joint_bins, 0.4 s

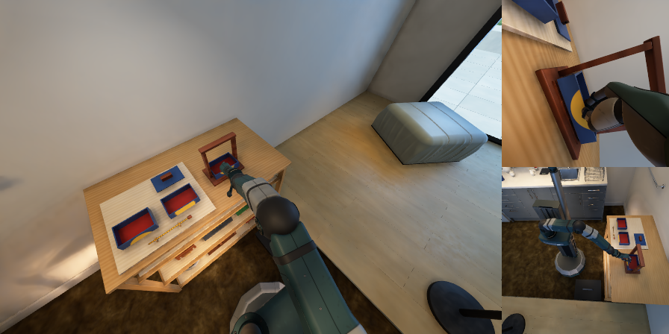R joints -82 69 67 -16 -34, 179 776 58, 40 38 -83, -32 91 27, 0, tips 19 62 112, 21 73 127, 4 72 128. Torso joints 711. Base. Head 58 52. Camera -20 237 815, 33 52 -79, 85 -53 0

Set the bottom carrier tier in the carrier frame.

128 131 132 111 131 0 128 128 128 128 128 128 128 128 128 128 128 128 128 128 128
